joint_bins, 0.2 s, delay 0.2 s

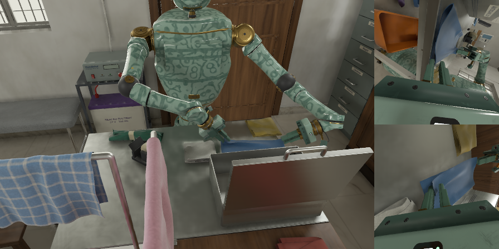R joints 82 12 -104 88 91 -36 -92, 447 129 27, 2 67 -74, 4 74 67, 13. L joints 36 42 -5 51 150 -138 38, 460 389 25, -3 -88 -47, 2 -47 88, 13. Torso joints 292. Base. Camera 1332 -43 769, -81 0 -59, 2 100 -3

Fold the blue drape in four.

132 138 129 138 130 126 128 30 138 131 123 112 134 119 126 30 128 128 128 128
